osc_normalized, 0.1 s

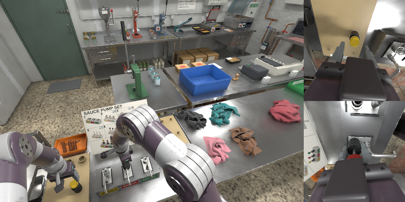R 417 10 950, 0 0 -100, -97 -24 0, 40. L 404 286 951, 1 0 -100, 2 -100 0, 58. Base. Camera 24 -22 1700, 73 -22 -65, -28 -96 0

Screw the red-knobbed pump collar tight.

[-0.001, -0.001, -0.003, 0.000, -0.013, -0.341, 0.35, 0.000, 0.000, 0.000, 0.000, 0.000, 0.000, -0.24, 0.000, 0.000, 0.000]
